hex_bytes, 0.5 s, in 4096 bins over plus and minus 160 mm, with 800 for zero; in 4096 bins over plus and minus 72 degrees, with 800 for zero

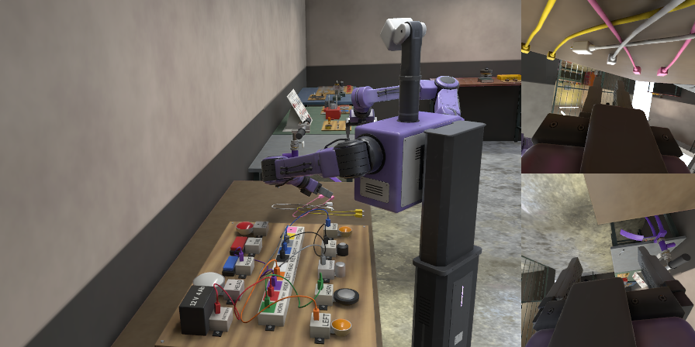R 398 461 2025, 8 82 57, -99 0 13, 94. L 247 691 1946, 77 55 32, -39 0 92, 23. Base. Camera 749, -1 29 96, 100 4 0

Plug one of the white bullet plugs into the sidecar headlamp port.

8008008008008008000009067FA8B27F87FA801C1E800800800
